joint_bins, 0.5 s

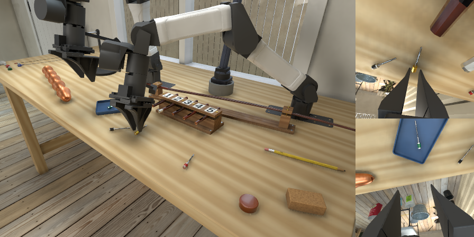R joints 0 11 91 64 91 9, 398 -298 927, 24 -2 -97, 15 99 1, 60. L joints 49 57 43 66 110 53, 424 -81 820, 41 6 -91, -12 99 1, 17. Camera 830 306 1152, -74 -46 -48, -53 85 0

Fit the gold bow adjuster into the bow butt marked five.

128 128 128 128 128 128 206 128 126 137 120 128 129 45
